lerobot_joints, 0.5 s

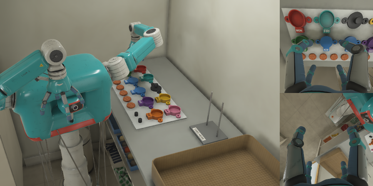R joints 112 40 -51 92 119 -116 -2, 345 -79 1313, 0 0 -100, 0 100 0, 126, tips 0 -73 123, 72 0 123, 0 72 123, -72 0 123. L joints 102 127 87 71 -107 -82 40, -369 592 1051, 0 -1 -100, 79 61 0, 91, tips 0 53 123, 52 0 123, 0 -52 123, -52 0 123. Torso joints 498. Base. Camera 1239 -253 1925, -74 41 -54, 48 88 0
{"right_j1.pos": 111.7, "right_j2.pos": 39.7, "right_j3.pos": -51.2, "right_j4.pos": 91.7, "right_j5.pos": 119.5, "right_j6.pos": -115.7, "right_j7.pos": -1.6, "right_grip.pos": 100, "right_thumb_x.pos": 0.0, "right_thumb_y.pos": -72.6, "right_thumb_z.pos": 123.2, "right_index_x.pos": 72.4, "right_index_y.pos": 0.0, "right_index_z.pos": 123.3, "right_middle_x.pos": 0.0, "right_middle_y.pos": 72.4, "right_middle_z.pos": 123.3, "right_ring_x.pos": -72.4, "right_ring_y.pos": 0.0, "right_ring_z.pos": 123.3, "left_j1.pos": 102.3, "left_j2.pos": 126.5, "left_j3.pos": 86.9, "left_j4.pos": 71.5, "left_j5.pos": -106.5, "left_j6.pos": -81.6, "left_j7.pos": 39.8, "left_grip.pos": 72, "left_thumb_x.pos": 0.0, "left_thumb_y.pos": 52.6, "left_thumb_z.pos": 123.2, "left_index_x.pos": 52.2, "left_index_y.pos": 0.0, "left_index_z.pos": 123.2, "left_middle_x.pos": 0.0, "left_middle_y.pos": -52.2, "left_middle_z.pos": 123.2, "left_ring_x.pos": -52.2, "left_ring_y.pos": 0.0, "left_ring_z.pos": 123.2, "t1.pos": 498.3, "forward.pos": 0.0, "left.pos": 0.0, "turn_left.pos": 0.0}

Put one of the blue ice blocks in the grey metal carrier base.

{"right_j1.pos": 111.6, "right_j2.pos": 39.7, "right_j3.pos": -51.3, "right_j4.pos": 91.7, "right_j5.pos": 119.4, "right_j6.pos": -115.7, "right_j7.pos": -1.6, "right_grip.pos": 100, "right_thumb_x.pos": 0.0, "right_thumb_y.pos": -72.5, "right_thumb_z.pos": 123.2, "right_index_x.pos": 72.3, "right_index_y.pos": 0.0, "right_index_z.pos": 123.3, "right_middle_x.pos": 0.0, "right_middle_y.pos": 72.3, "right_middle_z.pos": 123.3, "right_ring_x.pos": -72.3, "right_ring_y.pos": 0.0, "right_ring_z.pos": 123.3, "left_j1.pos": 110.2, "left_j2.pos": 131.4, "left_j3.pos": 89.0, "left_j4.pos": 71.6, "left_j5.pos": -106.1, "left_j6.pos": -70.6, "left_j7.pos": 37.8, "left_grip.pos": 68, "left_thumb_x.pos": 0.0, "left_thumb_y.pos": 48.8, "left_thumb_z.pos": 123.4, "left_index_x.pos": 50.0, "left_index_y.pos": 0.0, "left_index_z.pos": 123.5, "left_middle_x.pos": 0.0, "left_middle_y.pos": -50.0, "left_middle_z.pos": 123.5, "left_ring_x.pos": -50.0, "left_ring_y.pos": 0.0, "left_ring_z.pos": 123.5, "t1.pos": 498.3, "forward.pos": 0.1, "left.pos": 0.0, "turn_left.pos": 0.0}
